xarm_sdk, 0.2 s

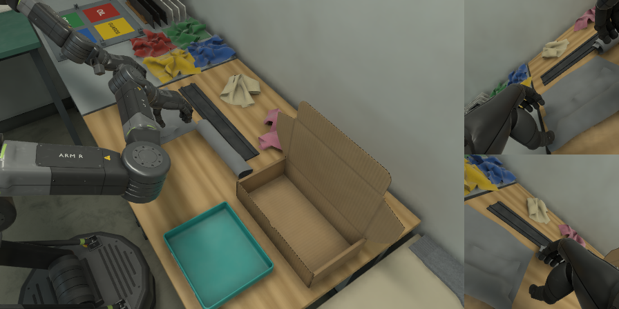R 492 -7 85, 1 0 -100, 100 -1 1, 51, tips 15 14 124, 21 80 125, 4 80 125, -12 81 121, -28 83 109. L 454 211 82, 9 0 -100, -100 0 -9, 53, tips 15 -13 125, 21 -81 126, 4 -81 126, -13 -81 122, -28 -83 110. Base. Camera 211 -774 841, 36 55 -76, 84 -55 0
right.set_servo_cartesian([492.1, -7.4, 84.9, 179.2, 0.0, 89.6])
right.set_gripper_position(453)
right.move_thumb(14.8, 14.0, 124.3)
right.move_index(21.0, 80.0, 125.4)
right.move_middle(3.7, 80.3, 125.4)
right.move_ring(-12.4, 80.6, 121.4)
right.move_little(-27.6, 82.7, 109.3)
left.set_servo_cartesian([453.6, 210.6, 82.2, -174.9, 0.0, -90.0])
left.set_gripper_position(470)
left.move_thumb(14.8, -12.7, 124.5)
left.move_index(21.0, -81.1, 125.7)
left.move_middle(4.0, -80.6, 125.6)
left.move_ring(-13.0, -81.3, 121.5)
left.move_little(-28.0, -83.4, 109.6)
base.move(0.0, 0.0, 0.0)

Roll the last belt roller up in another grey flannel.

right.set_servo_cartesian([507.2, -29.4, 92.0, 179.2, 0.0, 89.5])
right.set_gripper_position(489)
right.move_thumb(15.0, 12.1, 124.3)
right.move_index(21.0, 82.5, 125.4)
right.move_middle(3.7, 82.3, 125.4)
right.move_ring(-12.4, 83.1, 121.4)
right.move_little(-27.7, 85.2, 109.3)
left.set_servo_cartesian([439.8, 195.7, 84.8, -171.5, 0.1, -89.8])
left.set_gripper_position(522)
left.move_thumb(14.8, -8.6, 124.5)
left.move_index(21.0, -84.8, 125.7)
left.move_middle(4.0, -84.8, 125.6)
left.move_ring(-13.0, -85.5, 121.5)
left.move_little(-27.1, -86.0, 109.6)
base.move(-0.1, 0.2, 0.0)
